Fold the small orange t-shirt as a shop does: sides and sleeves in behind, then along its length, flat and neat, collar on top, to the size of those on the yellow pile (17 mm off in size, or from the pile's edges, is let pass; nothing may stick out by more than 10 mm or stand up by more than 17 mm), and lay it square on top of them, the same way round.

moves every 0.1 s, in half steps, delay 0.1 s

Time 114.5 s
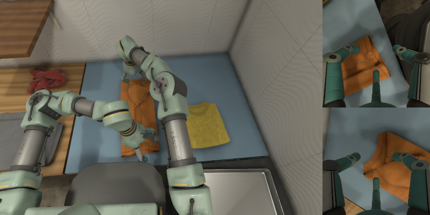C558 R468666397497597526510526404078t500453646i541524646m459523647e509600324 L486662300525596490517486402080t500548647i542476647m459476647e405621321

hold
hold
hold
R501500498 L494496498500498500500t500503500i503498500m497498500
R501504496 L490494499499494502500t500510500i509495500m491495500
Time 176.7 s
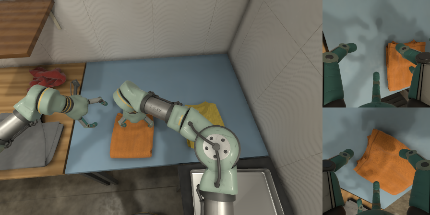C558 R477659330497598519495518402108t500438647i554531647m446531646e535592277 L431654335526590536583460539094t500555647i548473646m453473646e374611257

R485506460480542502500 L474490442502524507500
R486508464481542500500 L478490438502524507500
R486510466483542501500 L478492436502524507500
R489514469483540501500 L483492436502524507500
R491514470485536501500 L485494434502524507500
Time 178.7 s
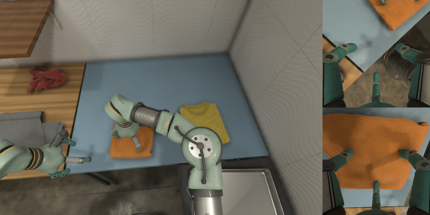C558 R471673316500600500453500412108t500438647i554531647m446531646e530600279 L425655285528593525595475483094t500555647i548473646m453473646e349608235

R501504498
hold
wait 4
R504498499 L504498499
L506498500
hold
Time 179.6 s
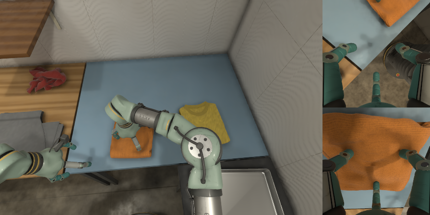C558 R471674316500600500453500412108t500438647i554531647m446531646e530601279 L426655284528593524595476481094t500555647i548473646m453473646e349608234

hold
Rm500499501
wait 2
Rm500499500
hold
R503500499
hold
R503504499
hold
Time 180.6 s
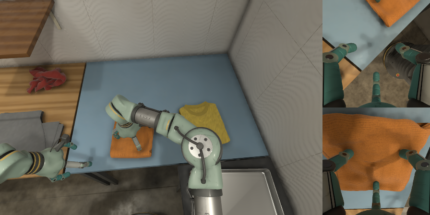C558 R471674316500600500453500412108t500438647i554531647m446531647e530601279 L426656284528593524595476481094t500555647i548473646m453473646e349608235

R503504497500496500500
R503502497500488500500i501500500
R503502497500478500500
R501500498500470500500m501500500
R501500498500464500500
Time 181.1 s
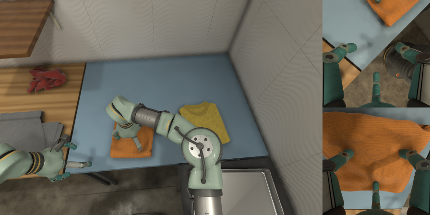C558 R472675316500600500460500408109t500438647i554532647m445530647e530601279 L426656284528593524595476481094t500555647i548473646m453473646e349608235

R501500498500460500500m502501499
R501500496500458500500
R501500496500456500500t500499499i500499500
R501498496500456500500m501502500
R501498498500458500500
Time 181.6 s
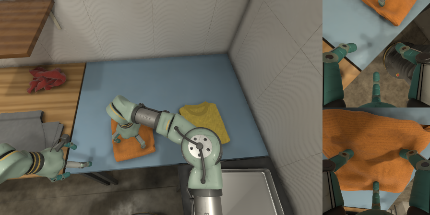C558 R471675316500600500487500401109t500438646i554532646m446530646e530601279 L426656284528593524595476481094t500555647i548473646m453473646e349608235

R501498498500462500500m501502501
R501498498500466500500t500500501
R501498498502474501500m500501501
hold
Ri500499500
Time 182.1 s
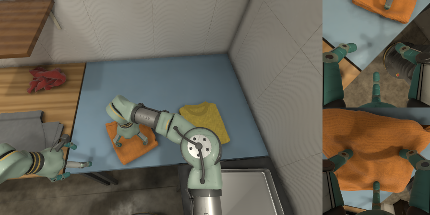C558 R471674316500600500511500401109t500437647i554532646m446532647e530600279 L426656284528593524595476481094t500555647i548473646m453473646e349608235

hold
hold
R503500497500492500500
R501500496500484500500
R501500496500476500500
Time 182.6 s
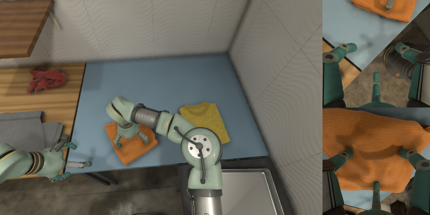C558 R471675316500600500516500401109t500437647i554531646m446532647e530600279 L426656284528593524595476481094t500555647i548473646m453473646e349608235

R501500498500470500500i500499501
R501500498501466498500
R503500499501462498500
R503498499500460500500
R503498499500458500500
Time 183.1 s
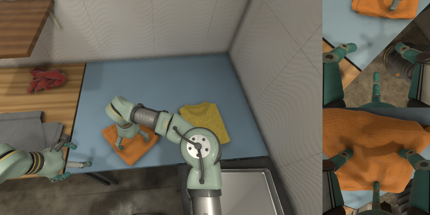C558 R471675316500600500538500408109t500437647i554531647m446531647e529600279 L426656284528593524595476481094t500555647i548473646m453473646e349608235

R503500499502456501500i500499500
R501500498502454501500
R501500498502452501500
R501500496500452500500i500499499m499500500
R501500496500450500500
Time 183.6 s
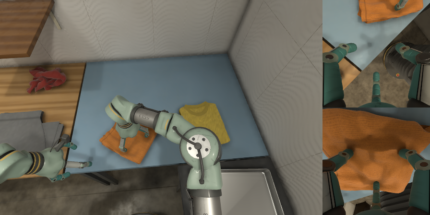C558 R471675316500600500565500424109t500437647i554531647m446531647e529600279 L426656284528593524595476481094t500555647i548473646m453473646e349608235

R501500496500450500500
R501500498500450500500m500501500
R503498499500450500500m501501500
R503498497500450500500
R502498494500452500500
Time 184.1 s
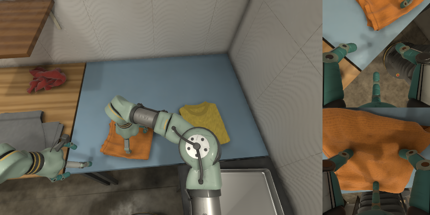C558 R471674316500600500587500452109t500437647i554531646m445531647e529599279 L426656284528593524595476481094t500555647i548473646m453473646e349608235

R502500494502452501500i501500500
R502500494502456501500m501501500
R502500492502456501500
R502500492500460500500m501502500
R502500494500462500500
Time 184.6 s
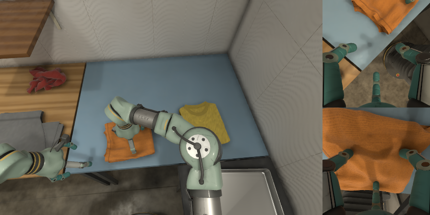C558 R471675315500600500598500482109t500437647i554531646m446531647e529599279 L426656284528593524595476481094t500555647i548473646m453473646e349608235

R502498494500466500500
R501498496500470500500i500500501
R501498496500474500500m500501500
R503500497t500501499
hold
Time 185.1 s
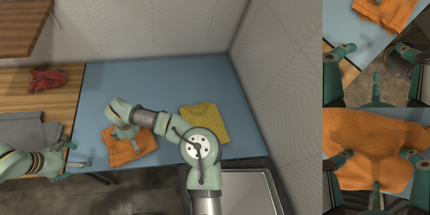C558 R471675314501600500600499502109t500438647i555532647m447532647e529598279 L426656284528593524595476481094t500555647i548473646m453473646e349608235

R503500497501496503500m499501500
hold
Rt500499501
R501500498500500500500
hold
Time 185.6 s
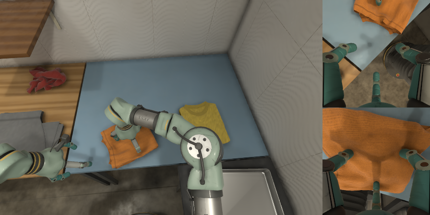C558 R471675314500600500600500504109t500437647i554532647m446532646e530598279 L426656284528593524595476481094t500555647i548473646m453473646e349608235

Ri500499499m499500500
hold
R503498497500496500500
R503498497500490500500i500499500
R502498494500482500500t500500499
R502500494501476503500
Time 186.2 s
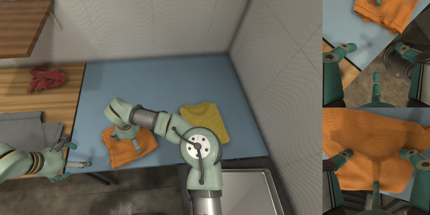C558 R471675314501600500600499507109t500437647i554531646m446531646e529598279 L426656284528593524595476481094t500555647i548473646m453473646e349608235

R502500492501470503500
R502498492501468503500
R502498492500464500500m500501500
R502498492500462500500t500500501
R502500492500460500500i500499501
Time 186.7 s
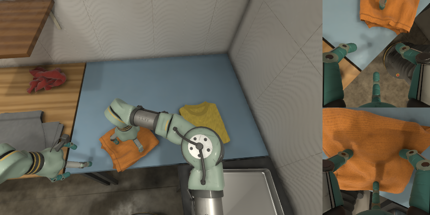C558 R471674313500600500596500528109t500437646i554531646m445531646e530598278 L426656284528593524595476481094t500555647i548473646m453473646e349608235

R501500492500458500500
R501500490500456500500m501502501
R502498488500454500500
R503498484500454500500
R503500484499454502500i500499500
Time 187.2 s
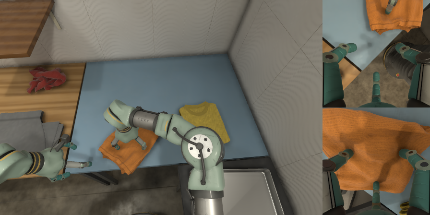C558 R471674312501600500583500556109t500437647i554531647m446532647e530597278 L426656284528593524595476481094t500555647i548473646m453473646e349608235

R504500482499452502500m500501500
R502500482499452502500t500503500i497498500m502499500
R502500482500454500500t500507500i492496500m507495500
R502500482500454500500t500507500i491495500m508495500
R503500484500456500500i494496500m506496500
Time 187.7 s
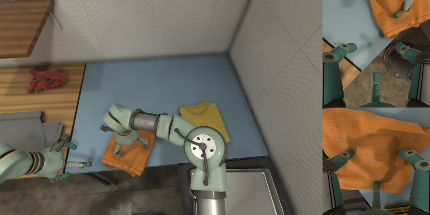C558 R471675308501600500560500580101t500442647i550529647m449529647e531596278 L426656284528593524595476481094t500555647i548473646m453473646e349608235

R503498484499456502500
R503500484499462502500t500502500i499499500
R502498486499472502500m501500500
R502500486499482502500
R502498488
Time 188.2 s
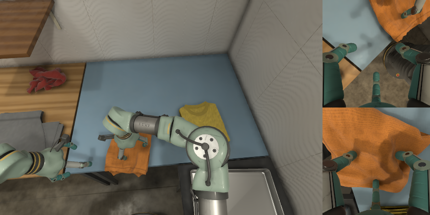C558 R471675305500600500537500593093t500446647i547527647m452527647e533595278 L426656284528593524595476481094t500555647i548473646m453473646e349608235

R502500488500496500500
R502500488t500501500
R501500490
Ri500499500
hold
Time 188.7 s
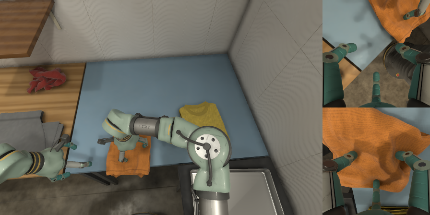C558 R471675304501600500534500594092t500446647i547527647m452528647e533595278 L426656284528593524595476481094t500555647i548473646m453473646e349608235

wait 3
R501500496499500502500t500499500i501500500m499500500
Rt500495500i504502500m496502500
R501500496499498502500t500491500i508504500m493504500
R501498496500496500500t500490500i508504500m493504500
R501500496500496500500i507504500m493504500
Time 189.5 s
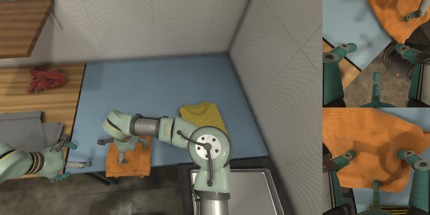C558 R471675303500600500532500595106t500439647i553531647m448530647e533595278 L426656284528593524595476481094t500555647i548473646m453473646e349608235

R501500496500496500500i505503500m494503500
R501500496499496502500i504502499
R501498496499494502500m496502499
R501498496499494502500
R501500496500494500500i502500500
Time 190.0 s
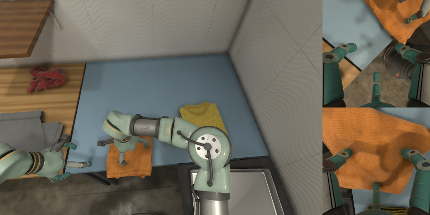C558 R471675303500600500529500596115t500436647i557534646m443533647e533595277 L426656284528593524595476481094t500555647i548473646m453473646e349608235

Ri501499500
R501500498500496500500m499501500
R501498498i500498500
Ri499498501m502500501
Rt500504500i493496501m507496501
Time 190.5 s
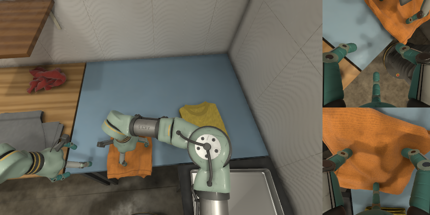C558 R471675303500600500526500596116t500435647i558533646m442533646e533595277 L426656284528593524595476481094t500555647i548473646m453473646e349608235

Rt500508500i488493501m512493501
Rt500509500i487492501m514492501
Ri491495500m510495500
Rt500504500i496498500m505497500
Rm502499500
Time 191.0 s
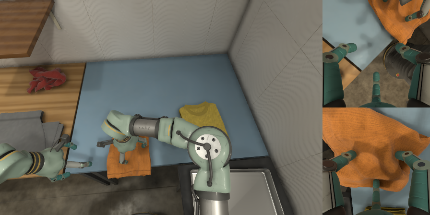C558 R471674303500600500526500596092t500445647i546526647m454526647e533595277 L426656284528593524595476481094t500555647i548473646m453473646e349608235

Rt500502500
Rt500502500
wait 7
Rm501500500
Ri500500499
hold
Rt500499500m500500499
Rt500498500i502501501m499501500
Rt500496500i503502501m497502500
Rt500496499i503502500m497502500
Rt500497500i503502500m497502500
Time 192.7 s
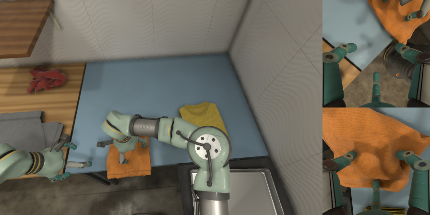C558 R471675303500600500526500596096t500444647i549528647m452528647e533595277 L426656284528593524595476481094t500555647i548473646m453473646e349608235

Rm497502500
Rt500497500i504502500m495503500
Ri504502500m495503500
hold
Ri503501499m497502500
Rt500497500i504502499m496503500
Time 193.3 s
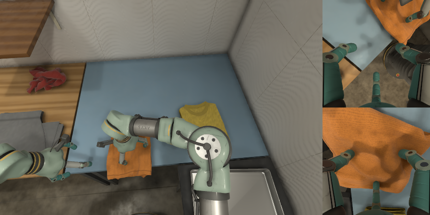C558 R471675303500600500526500596107t500440647i554531646m446531647e533595277 L426656284528593524595476481094t500555647i548473646m453473646e349608235

Ri504502499
Rm497502500
hold
Rt500498500i503502500m497502499
hold
Rt500497500i504502501m496502500
hold
Rt500497500i503502501m496502500
Ri502501500
Rt500497500i503502500m496502500
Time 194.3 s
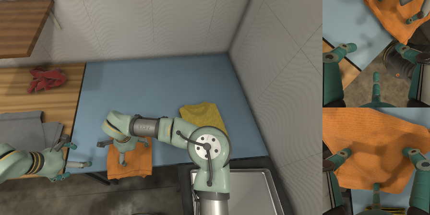C558 R471675303500600500526500596122t500433647i560535647m440535646e533595277 L426656284528593524595476481094t500555647i548473646m453473646e349608235

hold
R503496499t500498500
R503492499
R503484499i501500499m500500499
R501476498t500504501i498498501m503498501
R501468498t500508501i492495502m509495502
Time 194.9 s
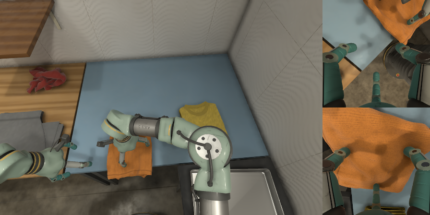C558 R471673303500600500526500596125t500432647i562536647m438536646e533594277 L426656284528593524595476481094t500555647i548473646m453473646e349608235

R501460496t500511501i487493503m514492503
R503454497t500496499i500500499m500500499
R503452499
R503454499m493504498
R501460498
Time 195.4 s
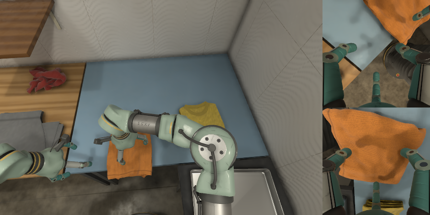C558 R471665303500600500526500596120t500431647i559534647m441534647e534589276 L426656284528593524595476481094t500555647i548473646m453473646e349608235

R501470496
R501482498
R503490499
hold
hold
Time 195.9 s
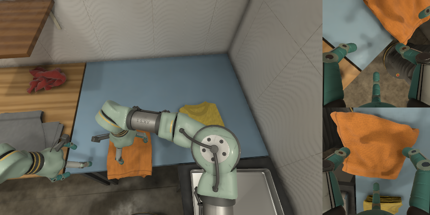C558 R471661303500600500526500596122t500431646i560534647m440534647e534587275 L426656284528593524595476481094t500555647i548473646m453473646e349608235

hold
R511496493501504504500t500508500i496498500m504497500 L506496495503500499500t500506500i505497500m495497500
R518492489503508509500 L510498495505502497500
R526490483503514516500t500506500i496498500m504497500 L514498494508502494500
R531488481503516518500t500501500i496498500m504498500 L517498493508502494500
R532490479502518520500i496498500 L518500491509502492500
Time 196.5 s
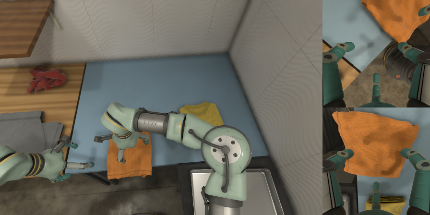C558 R474660301493600502532501595111t500438647i556532647m445531647e542587274 L428656283531591527594474479105t500561647i552470646m448470646e349609234

R534490477503518522500t500501500 L519500491511502493500
R534492477505520525500t500500501i496498500m504498500 L519502491511502493500
R537492476504522527500t500507501i489493501m512493501 L521504492513502493500
R537496476504522527500t500501500i497498500m503498500 L521506492511502491500
R538498474504524528500i503501500m497502500 L523508493513504492500
